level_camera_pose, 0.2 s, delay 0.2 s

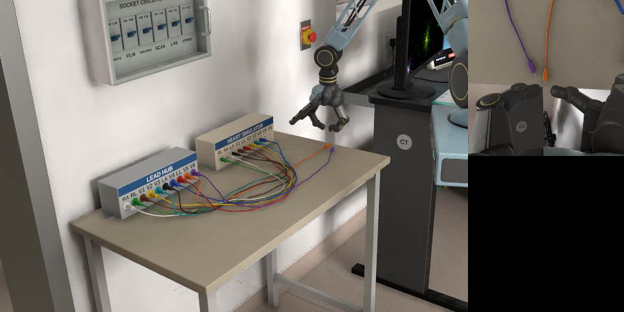R 288 728 1954, -1 100 9, -79 -6 61, 16, tips 0 -21 157, 30 125 157, 0 18 160, -30 123 159. Base. Camera 799, -2 38 92, 100 6 0
R572682738499600509421494561016t500500500i500500500m500500500r500500500 B500500500

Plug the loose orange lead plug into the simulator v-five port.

R571685739501600508421496561016r500502498
